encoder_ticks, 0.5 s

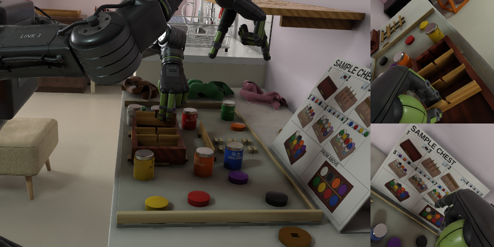R joints 97 34 -61 84 -116 98 -137, 580 -181 1072, 0 0 -100, 100 0 0, 72, tips 15 -12 123, 15 105 124, 6 43 75, -10 40 66, -21 39 60. L joints 70 33 -63 98 93 -77 -29, 448 47 860, -3 2 -100, -2 100 2, 1, tips 15 -38 124, 24 -54 126, 6 -55 125, -10 -43 56, -22 -42 51. Torso joints 305. Base. Camera 347 -1031 1208, 14 94 -32, 99 -12 6
3152,2429,1356,3007,729,3163,484,72,15,-12,123,15,105,124,6,43,75,-10,40,66,-21,39,60,2840,2424,1335,3164,3111,1173,1716,1,15,-38,124,24,-54,126,6,-55,125,-10,-43,56,-22,-42,51,305,0,0,2048

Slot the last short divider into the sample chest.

3152,2429,1356,3007,729,3163,484,72,15,-12,123,15,106,124,6,44,75,-10,40,66,-21,39,60,2836,2424,1333,3166,3108,1177,1717,0,16,-49,121,23,-49,124,6,-49,122,-11,-44,55,-21,-42,51,305,0,0,2048
